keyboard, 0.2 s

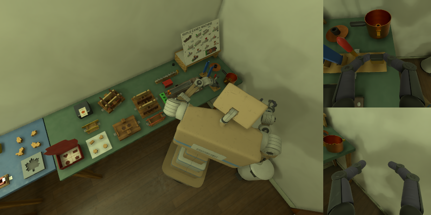R 819 1063 593, 45 37 81, 89 -27 -37, 51, tips 0 -34 146, 0 33 146. L 523 1213 862, 67 63 40, 51 2 -86, 23, tips 0 19 145, 0 -20 146. Base. Camera 1303, 1 89 45, 100 -1 0

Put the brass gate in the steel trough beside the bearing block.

L> a37 r8 s16 i2 q1 l1 x15
